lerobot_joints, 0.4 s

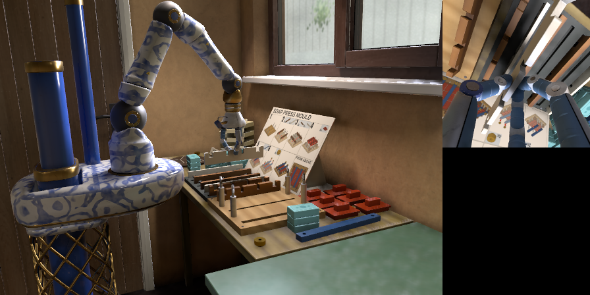R joints -6 21 7 118 -3 41 -77, 445 82 145, 0 1 -100, -2 100 1, 4, tips 0 -14 146, 7 5 144, -5 5 146. Torso joints 542. Base. Camera -78 -1224 468, 33 92 -21, 94 -35 -4
{"j1.pos": -5.8, "j2.pos": 21.0, "j3.pos": 6.7, "j4.pos": 118.3, "j5.pos": -2.5, "j6.pos": 40.7, "j7.pos": -77.3, "grip.pos": 2, "thumb_x.pos": 0.0, "thumb_y.pos": -13.8, "thumb_z.pos": 146.4, "index_x.pos": 7.2, "index_y.pos": 4.9, "index_z.pos": 143.9, "middle_x.pos": -4.5, "middle_y.pos": 5.0, "middle_z.pos": 145.7, "t1.pos": 542.3, "forward.pos": 0.0, "left.pos": 0.0, "turn_left.pos": 0.0}

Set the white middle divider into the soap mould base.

{"j1.pos": 7.3, "j2.pos": 18.5, "j3.pos": 4.5, "j4.pos": 118.2, "j5.pos": -1.4, "j6.pos": 43.5, "j7.pos": -93.2, "grip.pos": 2, "thumb_x.pos": 0.0, "thumb_y.pos": 4.4, "thumb_z.pos": 136.3, "index_x.pos": -5.0, "index_y.pos": -5.7, "index_z.pos": 134.9, "middle_x.pos": 11.5, "middle_y.pos": -10.9, "middle_z.pos": 131.7, "t1.pos": 542.3, "forward.pos": -0.1, "left.pos": 0.2, "turn_left.pos": 0.0}
